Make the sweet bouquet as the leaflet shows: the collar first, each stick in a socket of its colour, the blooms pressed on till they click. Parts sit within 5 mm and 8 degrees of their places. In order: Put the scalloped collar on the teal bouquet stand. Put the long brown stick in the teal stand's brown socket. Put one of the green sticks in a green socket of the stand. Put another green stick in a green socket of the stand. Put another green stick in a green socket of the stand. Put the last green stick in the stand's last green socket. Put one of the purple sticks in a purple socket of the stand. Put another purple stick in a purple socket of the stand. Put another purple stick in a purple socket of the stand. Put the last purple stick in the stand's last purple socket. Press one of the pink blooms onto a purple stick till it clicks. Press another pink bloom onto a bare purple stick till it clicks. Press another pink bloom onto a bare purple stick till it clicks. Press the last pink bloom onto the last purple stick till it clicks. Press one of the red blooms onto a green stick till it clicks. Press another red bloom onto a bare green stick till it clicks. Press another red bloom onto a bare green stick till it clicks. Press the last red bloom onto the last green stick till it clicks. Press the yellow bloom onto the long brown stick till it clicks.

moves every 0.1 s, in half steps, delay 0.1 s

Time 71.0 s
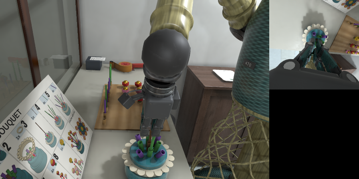C527 R514579350500596528496472596007e542456429

R500500500500500500519
hold
hold
R500498500
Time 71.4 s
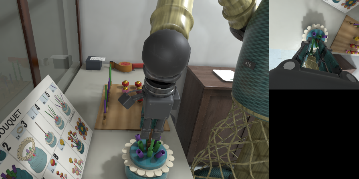C527 R514579350500596528496472596023e542456429

R500496500
R499480496
R500462490
R498438489e510478510
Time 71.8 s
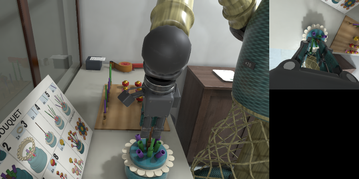C527 R514576349500596528496472596026e542455429

R492426497e510472522
R479430525498500500500e505466542
R468446553e495466560
R459468578496500499500e486470577
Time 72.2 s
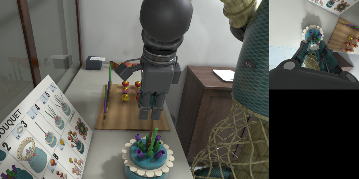C527 R511561352499596527496473596026e545449434

R453484591494500499500e482474588
R454498597494500499500e479482592
R453506599492500501500e479488594
R455514600492500501500e481492594
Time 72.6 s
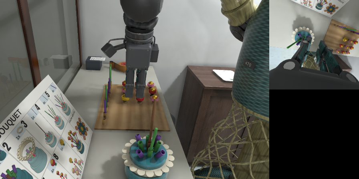C527 R501559371500598522496478597026e541443452

R456516598492500501500e481498592
R456520596492500501500e481502592
R458522596490500500500e483506594
R458524596490500500500e485510595
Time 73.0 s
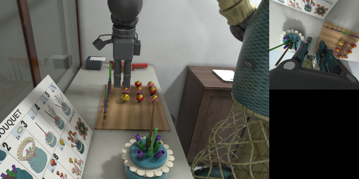C527 R493562390499599516496484599026e536442473

R458526596492500501500e487516591
R460530596492500499500e488520589
R458532594492500499500e490522590
R460534594492500501500e492524586
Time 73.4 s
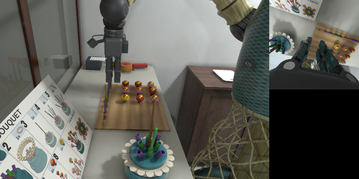C527 R483569414500600508496492600026e533446494

R460538594492500501500e493528582
R461538592494500501500e494532578
R461540590496500501500e495534570
R464542583e495532558
